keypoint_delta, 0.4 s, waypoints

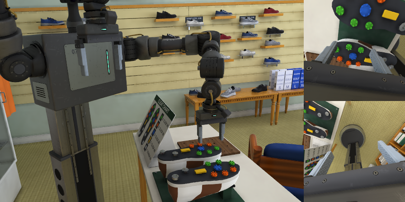R -146 87 661, 0 100 0, -65 0 -76, 110. L 218 417 850, 1 100 0, -98 1 -19, 80. Base. Camera 1442, -1 28 96, 100 5 0

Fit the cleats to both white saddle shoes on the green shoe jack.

R501499499 L445482546499498499499500500 B500500499
